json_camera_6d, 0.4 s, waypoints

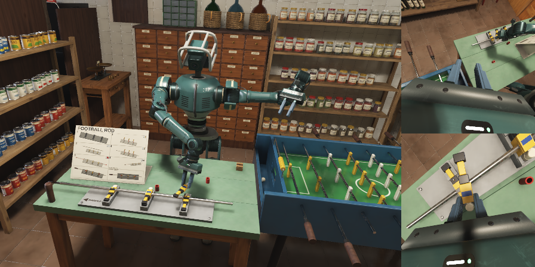R -72 255 1356, -22 97 13, -86 -25 44, 25. L 408 -99 1326, -48 86 -15, -75 -32 57, 32. Base. Camera 927, 4 -90 -44
{"right": {"position": [-0.072, 0.255, 1.356], "rotation": [-0.454, 0.014, -0.891, -0.864, -0.250, 0.437], "gripper": 0.025}, "left": {"position": [0.408, -0.099, 1.326], "rotation": [-0.449, -0.389, -0.804, -0.754, -0.318, 0.575], "gripper": 0.032}, "base": [0.000, 0.000, 0.000]}

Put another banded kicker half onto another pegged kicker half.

{"right": {"position": [-0.067, 0.282, 1.347], "rotation": [-0.129, 0.082, -0.988, -0.987, -0.110, 0.119], "gripper": 0.000}, "left": {"position": [0.409, -0.099, 1.326], "rotation": [-0.449, -0.389, -0.804, -0.754, -0.318, 0.575], "gripper": 0.032}, "base": [0.000, 0.000, 0.000]}
